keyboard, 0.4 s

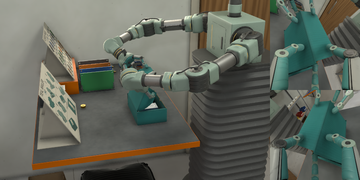R 10 693 1781, 67 46 -58, -62 78 -9, 72, tips 0 -44 147, 37 21 146, -39 23 146. L 47 693 1618, 35 47 81, 59 -78 19, 72, tips 0 44 146, 37 -21 147, -40 -22 146. Base. Camera 887, -1 40 91, 100 3 0

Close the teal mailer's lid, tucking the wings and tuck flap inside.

R> d30 f24 w13 k1 j15 x4 thumb 0 4 -1 index -5 -3 -1 middle 4 -3 -1 L> d32 f24 w2 k5 e1 j14 x4 thumb 0 -3 -1 index -5 3 -1 middle 4 2 -1
